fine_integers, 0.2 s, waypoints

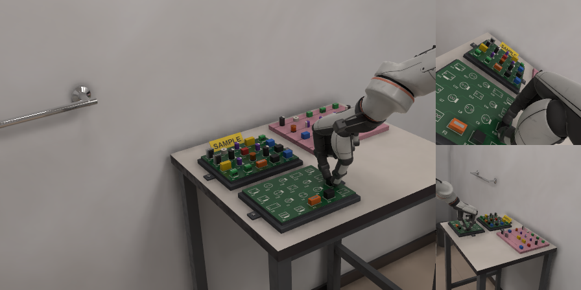R 588 131 46, 6 0 -100, 100 0 6, 0, tips 21 53 176, 23 81 178, 9 64 89, -15 61 80, -31 60 72. Base. Camera -234 803 654, 81 -39 -44, -46 -88 -8
58833,13130,4597,21919,21935,637,0,2120,5285,17588,2266,8139,17824,945,6403,8898,-1478,6116,7965,-3144,5971,7243,0,0,0

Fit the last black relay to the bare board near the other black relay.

58872,13053,4541,21971,21981,460,0,2702,9854,15399,3201,3510,15323,939,6397,8875,-1419,6068,7936,-3080,5974,7271,-6,0,1
